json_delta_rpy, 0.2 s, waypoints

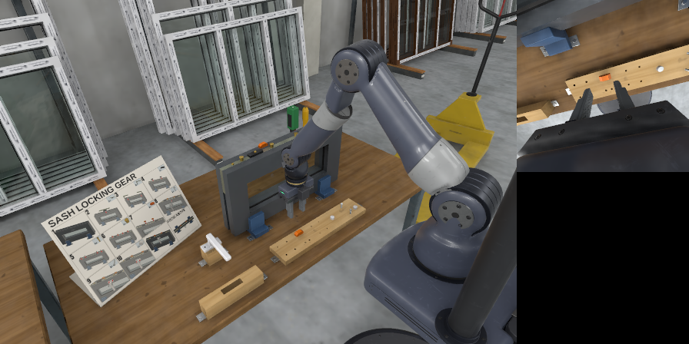R 500 85 864, -1 0 -100, 1 -100 0, 42. Base. Camera -145 659 1629, 68 -46 -57, -59 -81 -6

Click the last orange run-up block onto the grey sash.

{"arm": {"position": {"x": -8.3, "y": -3.0, "z": -44.2}, "rotation": {"roll": 0.1, "pitch": -0.1, "yaw": 0.0}}, "base": {"forward": 0.1, "left": -0.2, "turn_left": 0.0}}
